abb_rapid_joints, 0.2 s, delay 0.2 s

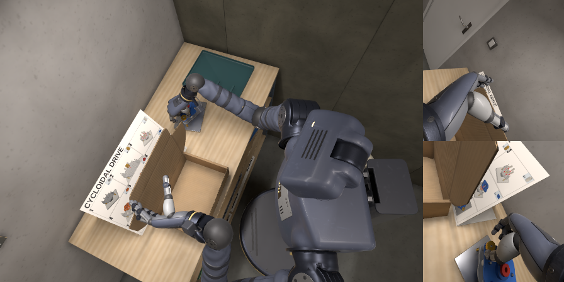R joints 14 25 21 104 42 -93 -29, 505 -399 107, 0 0 -100, 94 35 0, 25, tips 12 16 125, 15 70 125, 6 43 75, -10 40 66, -21 39 59. L joints 46 11 -35 140 8 -96 132, 490 6 449, 54 -84 -5, -80 -53 27, 96, tips 15 12 123, 21 -106 124, 4 -106 125, -13 -107 122, -28 -104 102. Torso joints 744. Base. Camera 232 179 1198, 11 -39 -91, -99 -3 -11
T_ROB_R: MoveAbsJ [13.7,25.5,20.7,103.8,42.0,-92.8,-28.6], vmax, fine, tool0;
T_ROB_R: g_MoveTo 25.3;
T_ROB_R: Set_thumb [11.8,16.2,124.9];
T_ROB_R: Set_index [15.4,69.8,125.1];
T_ROB_R: Set_middle [6.3,43.2,74.5];
T_ROB_R: Set_ring [-9.9,40.2,66.3];
T_ROB_R: Set_little [-21.4,39.1,59.3];
T_ROB_L: MoveAbsJ [46.2,11.4,-34.9,139.7,7.9,-95.8,132.4], vmax, fine, tool0;
T_ROB_L: g_MoveTo 96.0;
T_ROB_L: Set_thumb [15.1,12.0,123.1];
T_ROB_L: Set_index [21.1,-105.7,124.2];
T_ROB_L: Set_middle [4.0,-106.2,125.3];
T_ROB_L: Set_ring [-12.6,-106.9,121.5];
T_ROB_L: Set_little [-28.2,-104.4,102.2];
Set_torso [743.5];
Set_base [0.0,0.0,0.0];

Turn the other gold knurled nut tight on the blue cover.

T_ROB_R: MoveAbsJ [14.0,25.0,20.0,103.9,41.6,-92.6,-28.0], vmax, fine, tool0;
T_ROB_R: g_MoveTo 5.2;
T_ROB_R: Set_thumb [18.3,29.2,123.0];
T_ROB_R: Set_index [15.3,70.0,125.0];
T_ROB_R: Set_middle [6.2,43.2,74.6];
T_ROB_R: Set_ring [-9.9,39.5,65.8];
T_ROB_R: Set_little [-21.3,39.1,59.2];
T_ROB_L: MoveAbsJ [46.1,11.4,-34.9,139.5,7.9,-95.7,132.4], vmax, fine, tool0;
Set_base [0.1,0.0,0.0];
